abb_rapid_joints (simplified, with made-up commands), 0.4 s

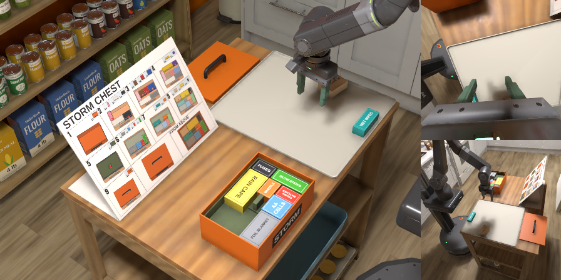R joints -7 32 96 0 52 -75, 501 -12 151, 0 0 -100, 99 -14 0, 64. Torso joints 506. Camera -39 1092 1215, 44 -54 -71, -80 -60 -4
MoveAbsJ [-6.9,31.9,96.5,0.1,51.8,-75.3], v10, fine, tool0;
g_MoveTo 63.9;
Set_torso [505.5];

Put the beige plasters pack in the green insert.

MoveAbsJ [5.3,34.8,91.5,-0.8,53.4,-84.6], v300, fine, tool0;
